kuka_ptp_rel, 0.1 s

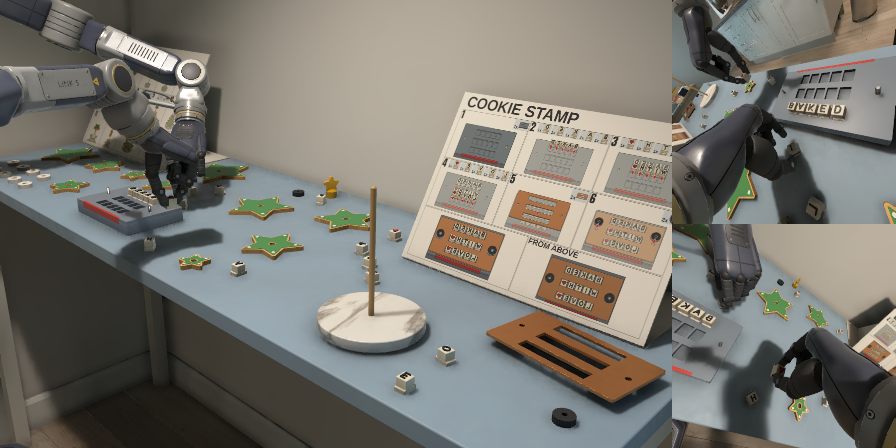R joints 52 56 -102 98 37 -53 37, 485 -111 88, -6 4 -100, 93 38 -4, 4, tips 15 33 124, 17 58 125, 7 45 63, -10 43 56, -22 42 51. L joints 24 64 -94 47 113 -67 -95, 517 87 37, 0 0 -100, 29 96 0, 21, tips 15 -22 124, 15 -72 125, 6 -43 74, -9 -40 66, -21 -39 60. Torso joints 699. Base. Camera 418 -1335 473, 27 90 -34, 96 -29 0

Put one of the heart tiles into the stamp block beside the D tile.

R: PTP_REL {A1 -3.65, A2 -1.54, A3 0.85, A4 0.67, A5 -2.38, A6 -2.44, A7 2.89}
R: GRIP(0.0)
